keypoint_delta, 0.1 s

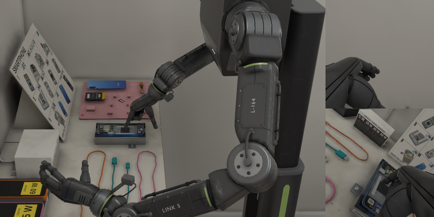R -46 912 1548, 1 100 -9, -100 0 -3, 60, tips 13 -11 103, 12 88 104, 6 37 62, -8 33 56, -18 33 50. L -203 722 1039, -43 -17 89, 86 23 46, 81, tips 13 10 103, 18 -89 104, 3 -89 105, -11 -90 102, -24 -88 86. Base. Camera 971, 1 48 88, 100 -3 0

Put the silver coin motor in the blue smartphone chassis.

R493496507492500496506500501t500506501i500493499m500500500r500500500l499501500 L500500500 B500500500
